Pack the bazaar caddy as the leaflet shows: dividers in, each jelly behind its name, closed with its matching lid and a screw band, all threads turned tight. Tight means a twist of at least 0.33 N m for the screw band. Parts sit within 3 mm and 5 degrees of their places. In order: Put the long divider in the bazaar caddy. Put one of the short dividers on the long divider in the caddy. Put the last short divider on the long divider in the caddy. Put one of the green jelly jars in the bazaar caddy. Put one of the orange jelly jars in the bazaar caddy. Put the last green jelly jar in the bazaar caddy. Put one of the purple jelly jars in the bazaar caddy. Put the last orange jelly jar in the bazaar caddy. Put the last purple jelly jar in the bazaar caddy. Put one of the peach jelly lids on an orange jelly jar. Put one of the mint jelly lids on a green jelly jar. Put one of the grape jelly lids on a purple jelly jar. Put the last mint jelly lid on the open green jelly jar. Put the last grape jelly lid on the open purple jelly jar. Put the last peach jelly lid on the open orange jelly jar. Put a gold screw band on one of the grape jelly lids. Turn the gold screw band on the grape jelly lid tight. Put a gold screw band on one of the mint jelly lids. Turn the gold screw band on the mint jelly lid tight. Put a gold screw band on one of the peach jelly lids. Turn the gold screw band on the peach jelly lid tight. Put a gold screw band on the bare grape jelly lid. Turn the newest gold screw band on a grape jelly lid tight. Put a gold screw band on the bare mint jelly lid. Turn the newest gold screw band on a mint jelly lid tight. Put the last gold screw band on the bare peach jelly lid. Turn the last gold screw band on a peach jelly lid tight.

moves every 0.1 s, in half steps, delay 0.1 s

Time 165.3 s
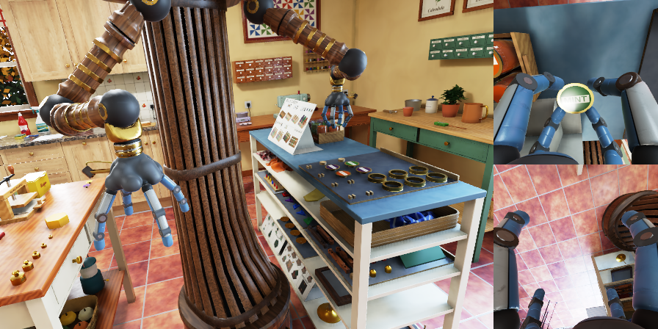C519 R427589407500600500574500568195t500390679i609500679m500609679r391500679e350525476 L618592659499600500582500443063t500541678i541500678m500458678r459500678e602510554

L504474625501498497500
L505474624e529482617
L505474624502498499500e523476616
L505474624m500502500e514476615
L505478620
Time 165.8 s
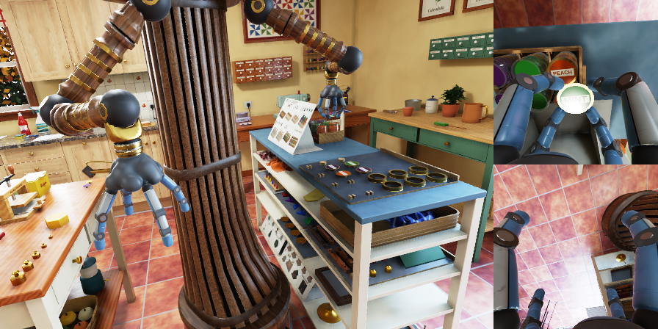C519 R428589407500600500574500568195t500390679i609500679m500609679r391500679e350525476 L620586693499600499583500444063t500541678i541500678m500458678r459500678e611507588

L505482611
L503496588503498496500
L503510561
L502516530
L502516508
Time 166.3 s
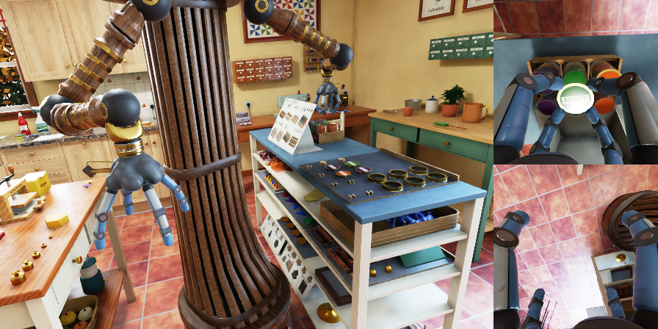C519 R428589407500600500574500568195t500390679i609500679m500609679r391500679e350525476 L621585718499600499584500445063t500541678i541500678m500458678r459500678e610502615

L501510497
hold
hold
hold
hold
